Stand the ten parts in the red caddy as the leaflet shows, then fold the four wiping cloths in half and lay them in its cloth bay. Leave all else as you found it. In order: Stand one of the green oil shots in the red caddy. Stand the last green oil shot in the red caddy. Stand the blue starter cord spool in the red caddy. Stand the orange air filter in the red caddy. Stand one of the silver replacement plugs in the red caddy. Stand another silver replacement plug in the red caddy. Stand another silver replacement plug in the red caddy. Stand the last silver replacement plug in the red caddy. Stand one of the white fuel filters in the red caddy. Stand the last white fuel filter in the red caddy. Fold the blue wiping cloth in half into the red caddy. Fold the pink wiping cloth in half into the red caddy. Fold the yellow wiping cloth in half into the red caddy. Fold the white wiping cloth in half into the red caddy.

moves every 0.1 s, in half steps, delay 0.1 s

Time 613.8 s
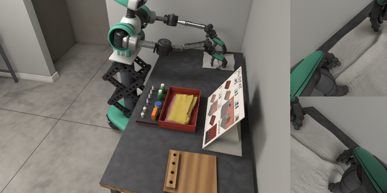C539 R630740637503600509599498489059t515511625i521583626m504588625r487590622l472592608e525682607 L642740682497600492410501543054t515486625i521420626m504414625r487414622l473414610e552689745

R506510499t500494499i500504499m500499500r500498500l500498501 Li500504499m500508500r500510500l499506499
Rt500490499i500506499 Lt500495499i500501499m500506500r500506500
R504510501500500497500t499491499i500502499m500499500r500497500l500499500 Lt500498500i500499500r500502500l500500501
R502510501t499490499i500501500m500500501r500499500l500499500 Lt500505500i500492500m500498500r500493500l501496501
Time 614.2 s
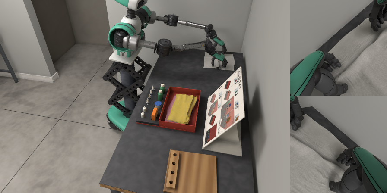C539 R631740637504600509599497489060t515511624i521586625m504586625r487587622l472589609e525682607 L643740682498600492410502544050t515485625i521423625m504418625r487422622l472419609e553689745

Rt499492499i500498500m500498500r500498500 Lt500502500i500497500m500500501r500496500l500497500
Rl500497500 L500510500t500506500i500495500m500497500r500495500l500496499
Rt499495500i500499500m500499500l500502499 Lt500504500i500501500m500500501r500501500l499499499
Rt500500501r500496500l499501499 L499510502t500505500i500499500m500498500r500500499
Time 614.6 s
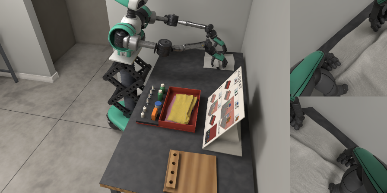C539 R631740637504600509599497489061t515508623i521584625m504585625r487585622l474582611e525682606 L643740682498600492410502543054t515486624i521417625m504419625r487417622l473414609e553689744

Rt500510501i500495500m500497500r500495500l499500498 Li500501500l500501500
Rt501519499i500490500m500494500r500495500l499499498 L499510502500500500500t499506500
R500510500498500499500t501523497i500488499m500493499r500497500l499498498 Lm500498501
Ri500491499m500494499r500496500l499497499 Lt500507500r500500501
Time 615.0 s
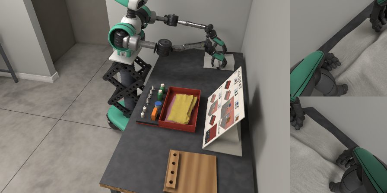C539 R630740637504600509599497489047t515516624i521575625m504581625r487580622l473581609e525682606 L643740682498600492410502543054t515486624i521418625m504417625r487417621l473415609e552689745

Rt501514498i500495499m500494499r500493500l500494500 Lm500500501
Rt500504500m500495500r500492500l500493500 Lt500507500
Rt499498501i500499500r500493500l500494500 L499512502t500507500
Rt499497501i500500501m500496501r500495500l500496500 Lm500499500
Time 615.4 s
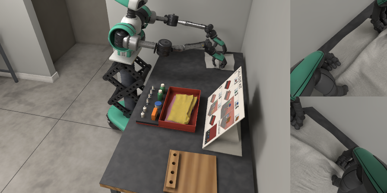C539 R631740637505600508599496489030t516528623i521570624m504577624r487571622l472573609e525683606 L643740682498600491410502543056t515489624i521418625m504418625r487417622l473415609e552689745

Rt499496501l500497500
Rt499496501r500498500 Lt500505500m499500500r500501500l500501500
Rt499495501i500502500m500498500r500501500l500500501 Lt500498500i500502500m500501500r500505500l500505500
R500508500t499495501r500502500l500503500 L500510503t500492500i500504500m500502500r500506500l500506500
R501508498t499489501i500507500m500503500r500509500l500509500 L502510501500500500500t501484499i500508500m500504500
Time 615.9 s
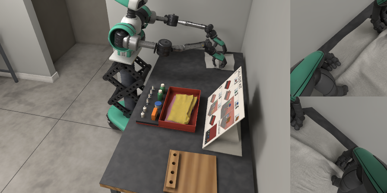C539 R631740637505600508599496489032t516527623i521572625m504575625r487570622l472572610e525683606 L643740682498600492410502544054t515488624i521420625m504418625r487421622l473420609e553689745

R503508500t499490501i500505500m500502500 L503510500t501477497i500511499m500507499r500503500l500503500
R503508500500500500500t499486501i500506500m500504500r500508500l500507500 L506510499t501477496i500510499m500508499r500503500l500503500
R504508501t499490501i500501500m500501500r500502500l500502500 Lt501481496i500508498m500508499r500505500l500505500
R503508500t499485501i500502500m500503500r500503500l500502500 L506508499t500494499i500504499m500508500r500507500l500507500
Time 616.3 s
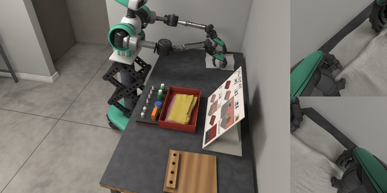C539 R632740636505600508599496489041t516522623i521578625m504578625r487578622l472580610e525683607 L644740682499600491410503544023t516466621i521432624m504425624r487426622l473424609e553689744

R503508500i500499500m500499500r500499500l500499500 L503508500500500500500t500503501i500501500r500507500l500507500
Rt498485501i500501500m500501500r500501500l500501500 Lt499506502i500499501m500503501r500504500l500503500
R502510501i500499500m500499500r500499500l501500500 L500508500t499508502i500497501r500500499l500499500
R502510501t498487501 L502508501t499511502i500494501m500499501r500495500l500495500
